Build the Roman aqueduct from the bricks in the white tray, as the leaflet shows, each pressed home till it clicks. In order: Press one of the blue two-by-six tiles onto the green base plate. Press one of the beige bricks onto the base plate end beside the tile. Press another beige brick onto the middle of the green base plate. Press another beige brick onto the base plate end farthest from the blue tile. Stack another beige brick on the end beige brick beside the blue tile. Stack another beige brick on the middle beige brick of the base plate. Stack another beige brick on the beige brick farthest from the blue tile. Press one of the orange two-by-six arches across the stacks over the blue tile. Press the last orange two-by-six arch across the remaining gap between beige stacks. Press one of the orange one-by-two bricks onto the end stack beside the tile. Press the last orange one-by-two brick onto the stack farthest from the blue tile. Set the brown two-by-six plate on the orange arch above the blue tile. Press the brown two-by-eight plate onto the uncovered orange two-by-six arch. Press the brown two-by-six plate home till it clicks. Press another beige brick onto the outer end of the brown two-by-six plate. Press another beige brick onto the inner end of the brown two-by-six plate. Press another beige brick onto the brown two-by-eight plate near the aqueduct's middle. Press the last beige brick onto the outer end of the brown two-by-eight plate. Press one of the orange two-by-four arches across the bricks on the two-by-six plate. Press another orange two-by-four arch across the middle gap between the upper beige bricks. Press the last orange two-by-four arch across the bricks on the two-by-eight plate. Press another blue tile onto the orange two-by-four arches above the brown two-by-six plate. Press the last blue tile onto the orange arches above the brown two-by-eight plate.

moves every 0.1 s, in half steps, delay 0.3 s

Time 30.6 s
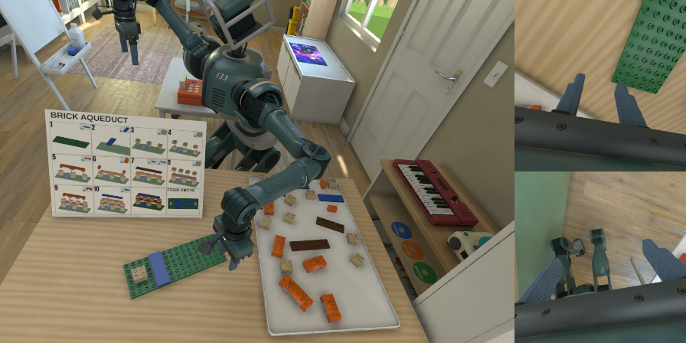C541 R398616519500600499442500582110e402575593 L514667350499600500444499583043e566622408

L621502521500496500500e555528555
L621504521501496499500e547528552
L619508519501494499500e543512551
L621508521e541492550
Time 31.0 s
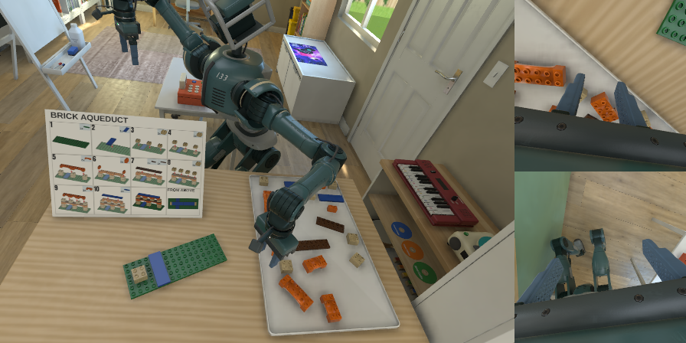C541 R398616519500600499442500582110e402575593 L537667354499600500442500581043e577626416

L621506521500496500500e537488548
L619506519500496500500
L619510519499494499500
L619512519
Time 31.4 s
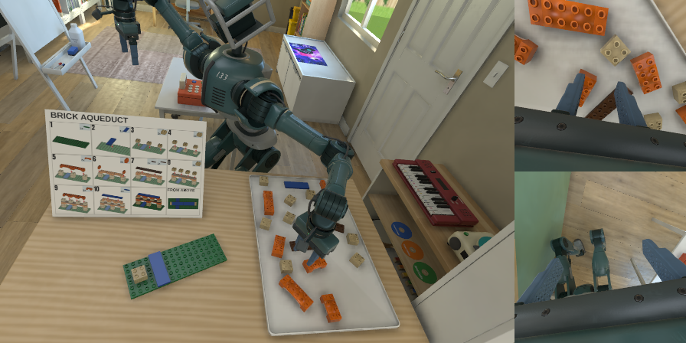C541 R398616519500600500442500582110e402575593 L566668359500600501439499579043e589628430

L612514518499496499500e513502524
L600514517500496500500e508502515
L573514513501496499500e503502508
L547510509
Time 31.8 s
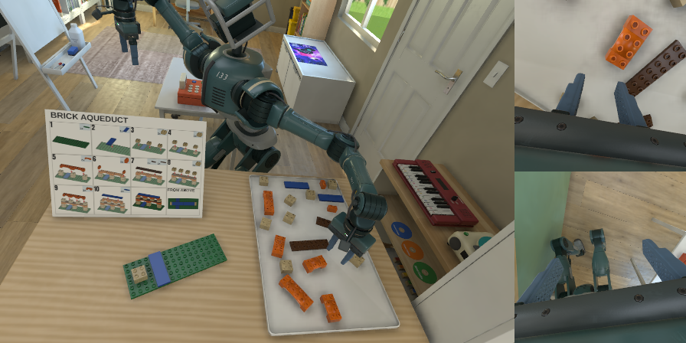C541 R398616519500600499442500582110e402575593 L589670362499600500437500577043e592627436

L523506502
hold
hold
hold
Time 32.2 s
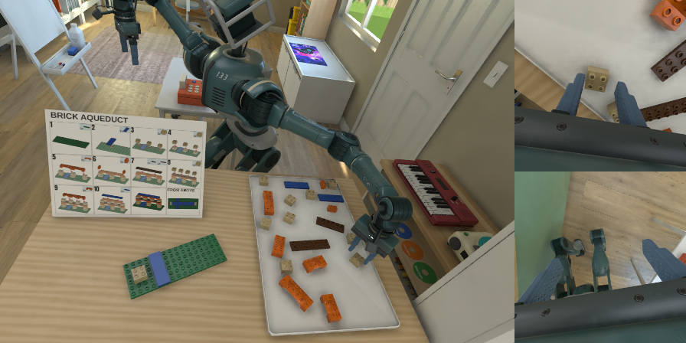C541 R398616519500600499442500582110e402575593 L605673365499600500435499576043e593627438

L500518500
L500536500
L500532500
L499516499499500501460
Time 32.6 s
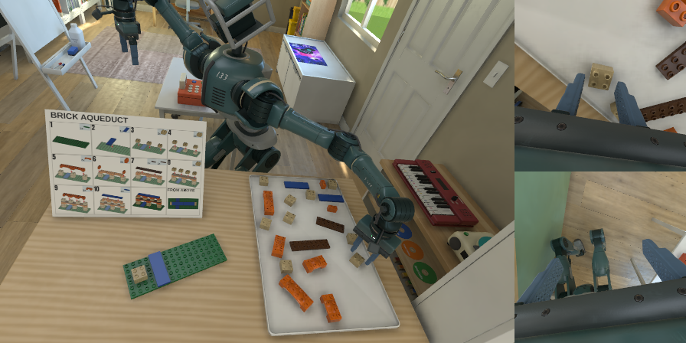C541 R398616519500600499442500582110e402575593 L606673365500600500435500576043e593628438

L499504501499500501460
L500500500500500500462
hold
L499496499
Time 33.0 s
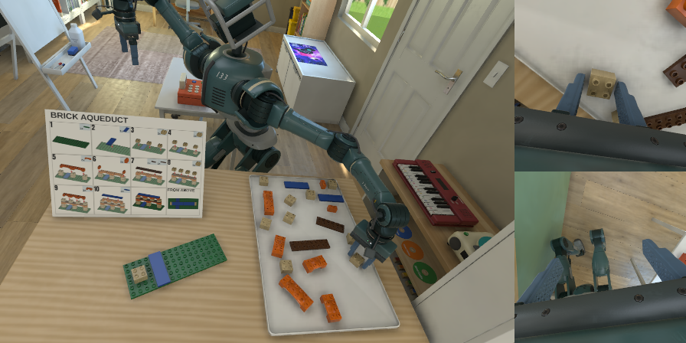C541 R398616519500600500442500582110e402575593 L606679365500600500435500576038e593629439

L500472500
L494448500
L467452497e499494499
L435470493500502500500
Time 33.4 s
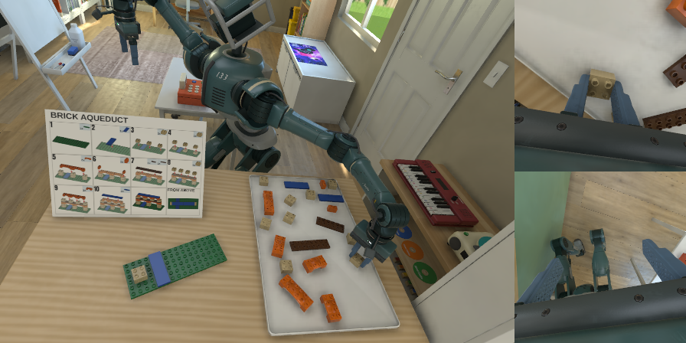C541 R398616519500600500442500582110e402575593 L606678365500600500435500576031e593628439

L406482489500504500500
L389484489500506500500e495480487
L379486488501506501500e489482479
L377488488500506503500e484496471
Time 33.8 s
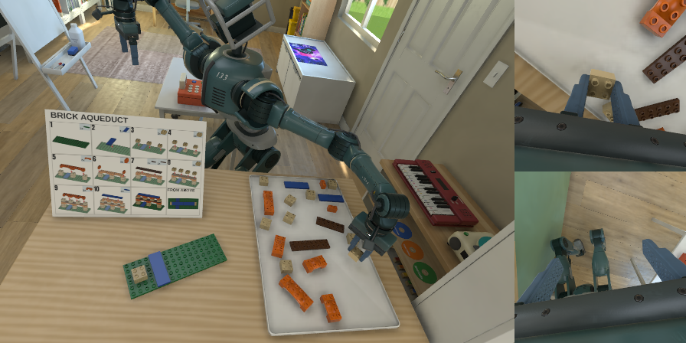C541 R398616519500600500442500582110e402575593 L599670364500600500435500576031e593627438

L375490487
L375492487500504500500
L375494487500506500500
L378496487501506501500
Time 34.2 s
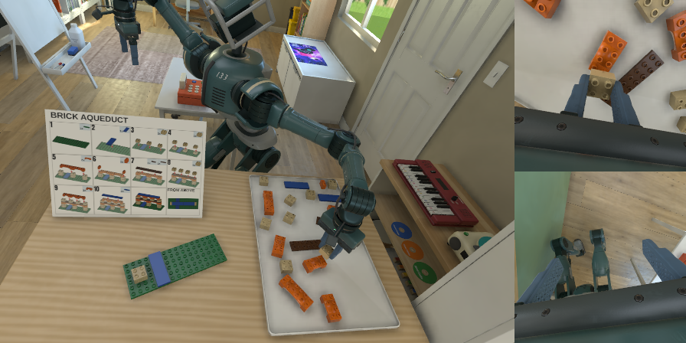C541 R398616519500600500442500582110e402575593 L571666362500600500439500579031e590624432

L378498487500506503500e453496445
L375498487499506501500e447500445
L377500488499506501500
L377502488500506500500
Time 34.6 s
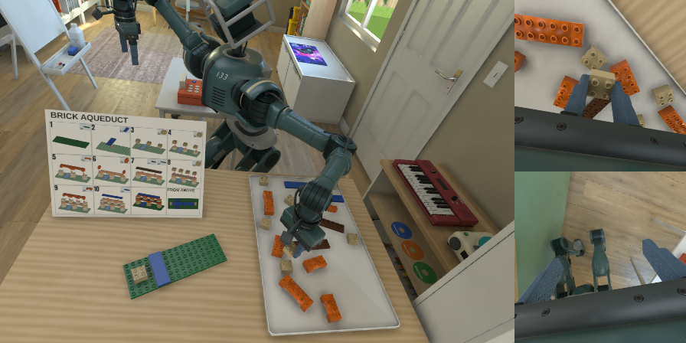C541 R398616519500600500442500582110e402575593 L547665359500600500441500581031e584623424

L378504487500504500500
L376506485499504501500
L378508487499506501500
L378510487499506501500
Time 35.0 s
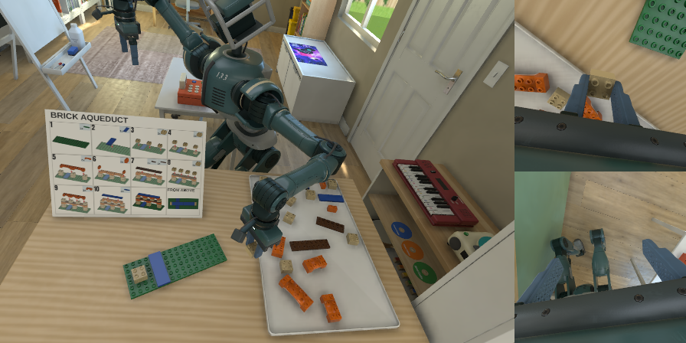C541 R398616519500600500442500582110e402575593 L517665356500600500445500584031e567621408

Re499500499 L382512488500506500500e407492465
L392512489e410490473
L415510491499504501500
L442512495
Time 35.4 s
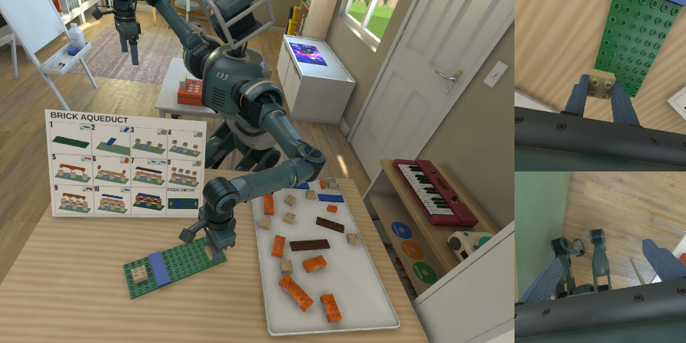C541 R398616519500600500442500582110e402575593 L494667354499600500448500586031e552621401

L472510495
L491508497
hold
hold
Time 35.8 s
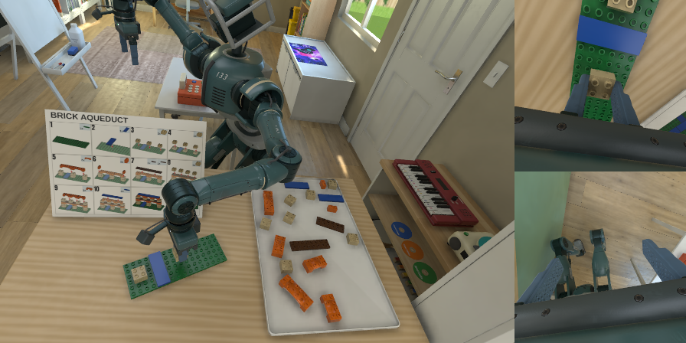C541 R398616519500600499442500582110e402575593 L474670352499600500451499587031e535620397

hold
L501510501501502499500
L501522501
L500526500503500500500
L500524500
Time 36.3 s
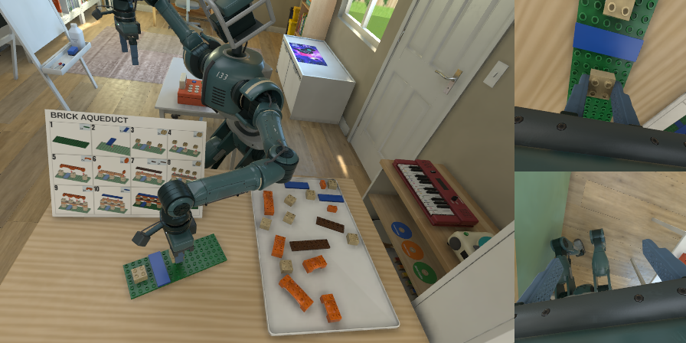C541 R398616519500600499442500582110e402575593 L474671352499600500451500587031e535620397

L500518500
L500512500
L500508500
L500508500
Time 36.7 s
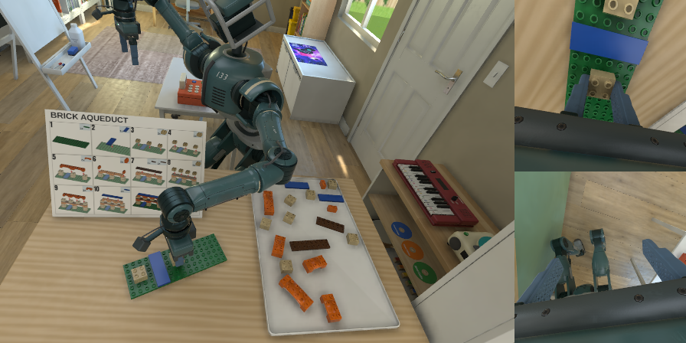C541 R398616519500600499442500582110e402575593 L474676352499600502451498587031e535622396

L503512500
L503520500
L503526500500500497500
L504528501
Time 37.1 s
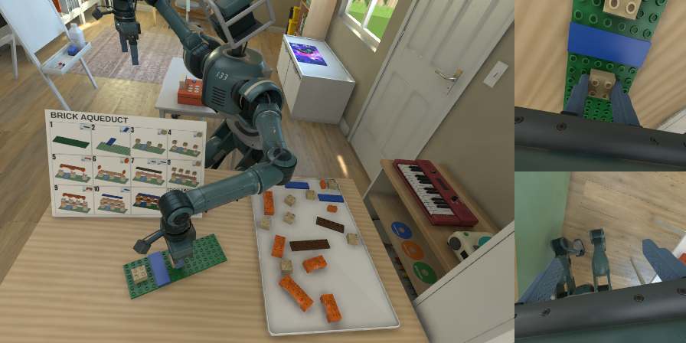C541 R398616519500600499442500582110e402575593 L474678352499600501451498587031e535622396

L504528501
hold
hold
L503516500
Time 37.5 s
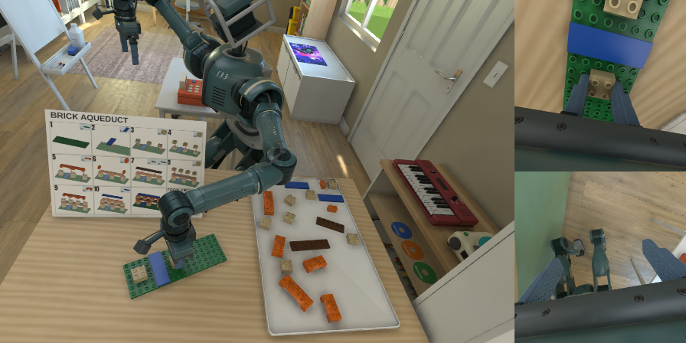C541 R398616520500600499442501582110e402575593 L474679352499600500451499587031e535623396

L503504500503500500512
L501502499
hold
L499496501
L499494501
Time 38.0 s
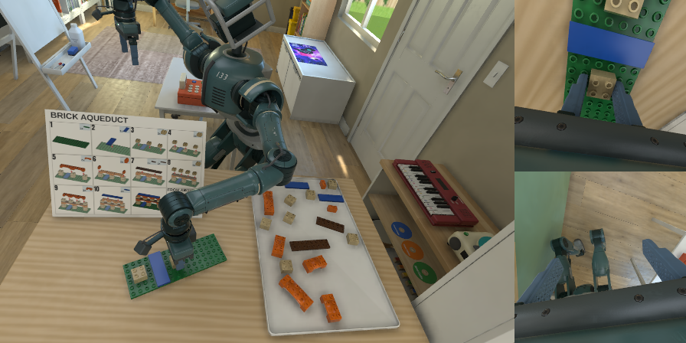C541 R398616519500600500442500582110e402575593 L474679352499600501451498587043e535623397

L500474500
L506456500500498500500
L531456502500486500500
L561468502500472500500
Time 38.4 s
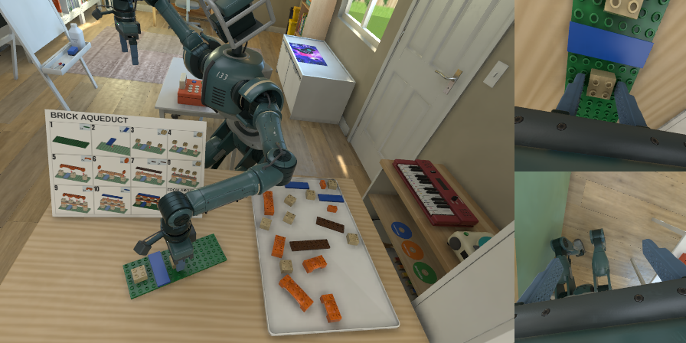C541 R398616519500600500442500582110e402575593 L474678352499600502451498587043e535623397

L592476502500458500500
L612480504500450500500
L622486505501448499500
L622492505501448499500
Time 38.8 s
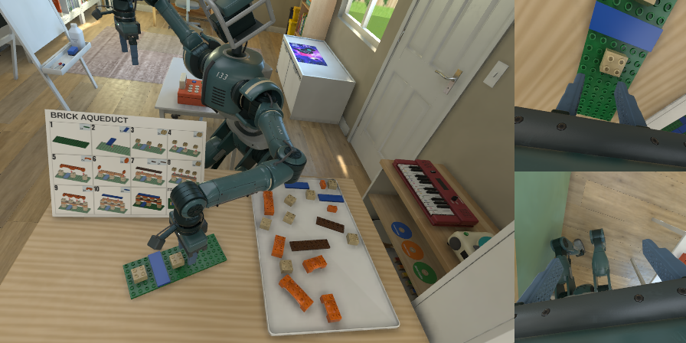C541 R398616519500600500442500582110e402575593 L486669352499600501435499576043e545621399

L623498503500446497500
L625504505500446497500
L623510503500446500500e571506547
L620514504500446500500e562508548
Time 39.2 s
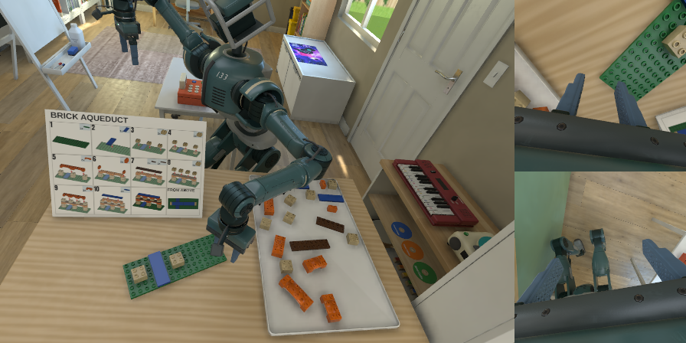C541 R398616519500600500442500582110e402575593 L509667353499600500413499550043e560621405

Re500502500 L612518504501450499500e551510545
L599520503501456499500e539506540
L572520502500468500500e526502528
L545516502499480499500e516502518
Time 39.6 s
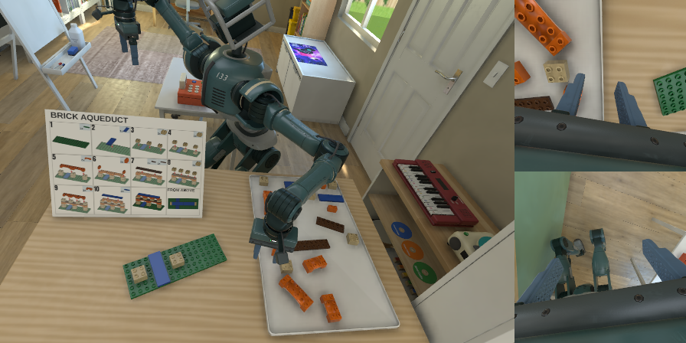C541 R398616519500600499442500582110e402575593 L538669354499600500400499507043e578623417

L521510501500490497500
hold
L500500500500500500500
L499500501
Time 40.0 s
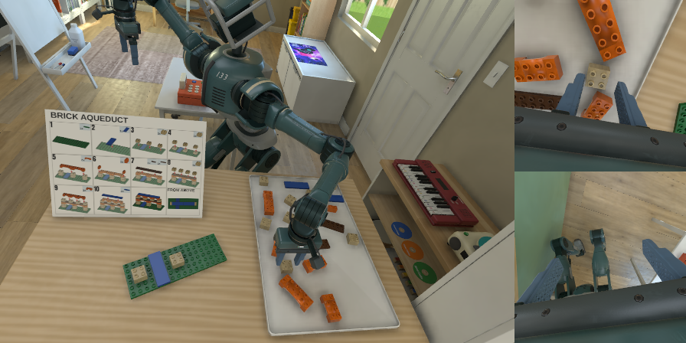C541 R398616519500600499442500582110e402575593 L549673354500600500401500489043e582623422

hold
L500504500
L503518500
L501532501
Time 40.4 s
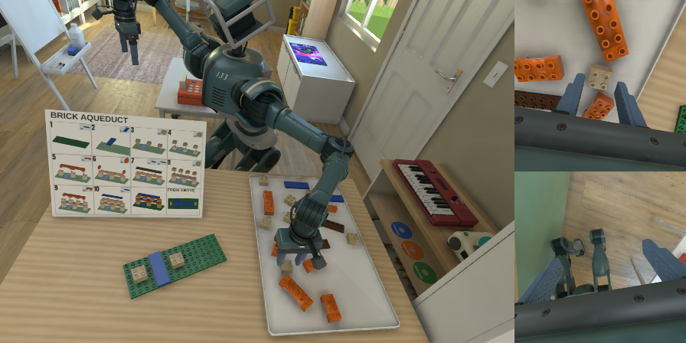C541 R398616519500600500442500582110e402575593 L549673354500600500401500489043e582623422

L501528501
L500516500500500500460
L500506500500500500460
L500502500500500500463
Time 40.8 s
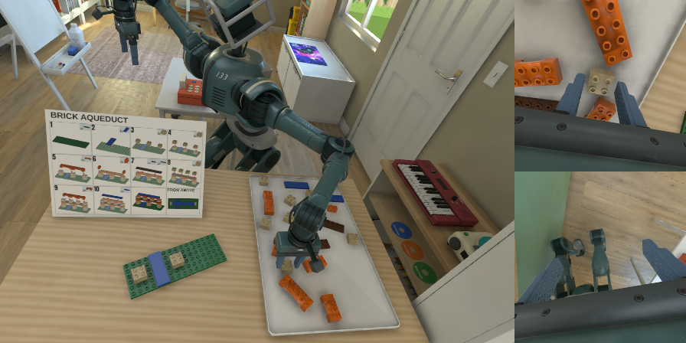C541 R398616519500600500442500582110e402575593 L550678354500600500401500489043e583623422

hold
L500496500
L500472500
L497448500500502500500
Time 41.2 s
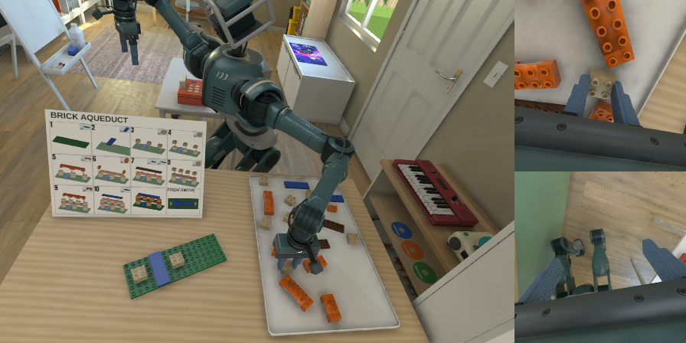C541 R398616519500600499442500582110e402575593 L550679354500600500401500489031e583623422

L476448505500516500500
L449462507500534500500
L423472512500548500500
L403478516500558500500
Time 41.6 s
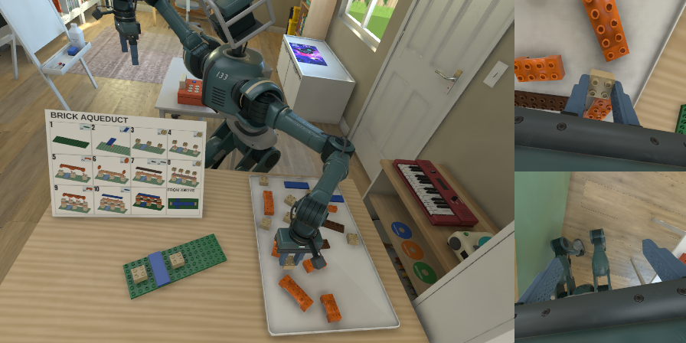C541 R398616519500600499442500582110e402575593 L549671355500600500400500491031e583623422

L393484517500562500500
L392490519501564501500
L392498519501564501500
L393506517500564500500
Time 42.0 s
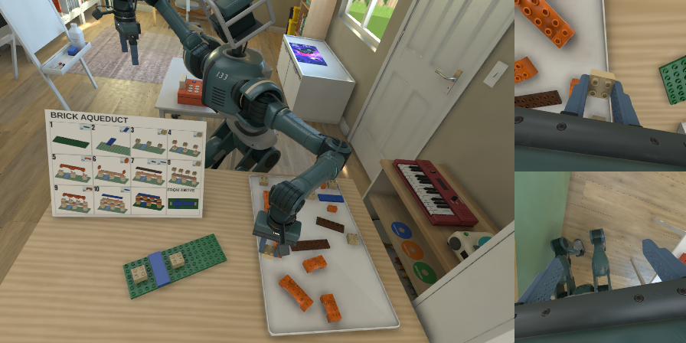C541 R398616519500600500442500582110e402575593 L528665358500600500406500534031e576621416

L399514517499560501500
L408518515500554503500
L431518512501542501500
L453516506500530500500
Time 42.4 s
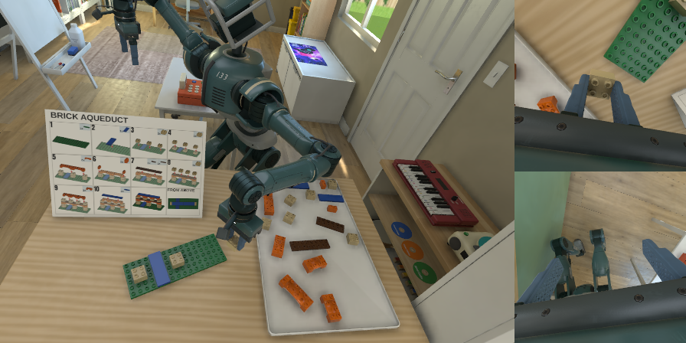C541 R398616519500600500442500582110e402575593 L508666362500600500428500570031e568621409

L479514502
L494510500500504500500
hold
hold
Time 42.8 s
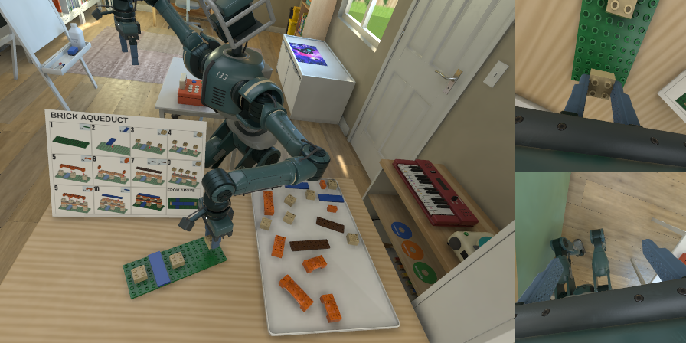C541 R398616519500600500442500582110e402575593 L495670364500600500451500587031e558621404

hold
L500510500
L500522500
L500526500
L500524500
